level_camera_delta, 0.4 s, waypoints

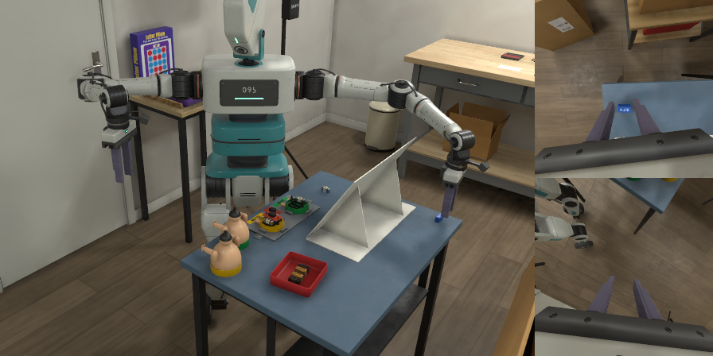R -433 785 1474, 0 100 0, -27 -1 -96, 43. L 628 929 1531, 0 100 0, -52 0 -85, 43. Base. Camera 979, 1 47 88, 100 -2 0

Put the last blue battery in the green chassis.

R500500500 L496509501500518500500 B500500500
